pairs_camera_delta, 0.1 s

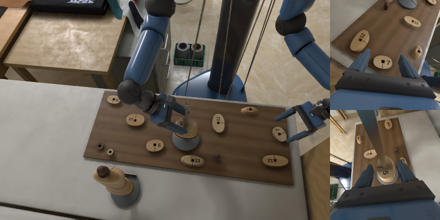R 64 41 806, 76 42 49, -14 85 -50, 66. L 447 72 868, -66 51 55, -25 -84 47, 79. Base. Camera 891, -6 -48 -88

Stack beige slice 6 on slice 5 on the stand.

R: position x=-34 y=-6 z=-6 rotation rx=+1.1 ry=-3.7 rz=-0.9 | L: position x=+0 y=+0 z=+0 | base forward=+0 left=+0 turn_left=+0.0
